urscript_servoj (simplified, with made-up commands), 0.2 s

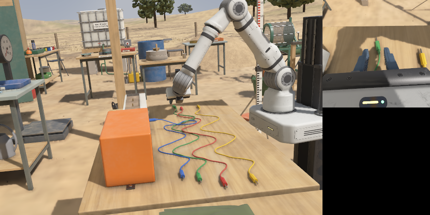R joints -3 31 113 -63 64 -40, 539 -151 50, -3 -80 -60, -100 4 0, 33. Torso joints 370. Camera 898 1251 431, -19 -94 -27, -97 22 -8
servoj([-0.0577, 0.5462, 1.9733, -1.0965, 1.1159, -0.7054])
rq_move(177)
set_torso([0.370])

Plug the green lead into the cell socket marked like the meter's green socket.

servoj([-0.0050, 0.5502, 2.0551, -1.2391, 1.0048, -0.6580])
